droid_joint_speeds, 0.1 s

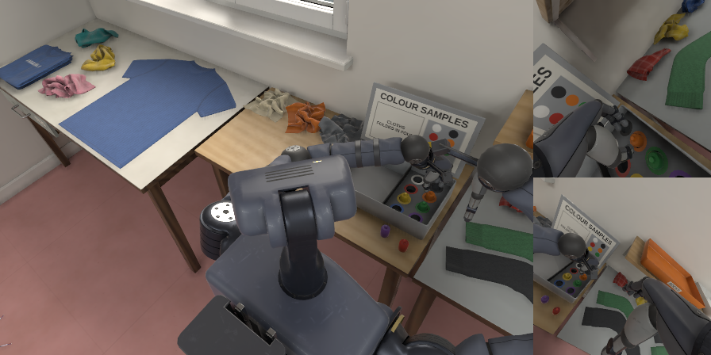R joints 122 50 -85 123 -91 93 -107, 443 -162 352, 0 0 -100, 100 0 0, 96, tips 15 -12 123, 21 106 124, 4 106 125, -13 107 122, -28 104 102. L joints 72 13 -71 76 47 -70 39, 647 -29 102, 0 0 -100, -93 38 0, 32, tips 15 -23 124, 24 -70 126, 6 -70 125, -10 -40 66, -22 -39 60. Torso joints 604. Base. Camera -165 -187 1006, 45 49 -75, 64 -76 -11

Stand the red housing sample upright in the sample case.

[0.00, 0.00, 0.00, 0.00, 0.00, 0.00, 0.00, 0.00, 0.000, 0.000, 0.000, 0.000, 0.000, 0.000, 0.000, 0.000, 0.000, 0.000, 0.000, 0.000, 0.000, 0.000, 0.000, 0.16, 0.01, 0.12, 0.07, 0.16, -0.18, -0.11, 0.64, 0.000, 0.011, 0.000, 0.003, -0.019, -0.001, 0.000, -0.012, 0.000, 0.000, 0.000, 0.000, 0.000, 0.000, 0.000, 0.000, 0.000, 0.000, 0.00]
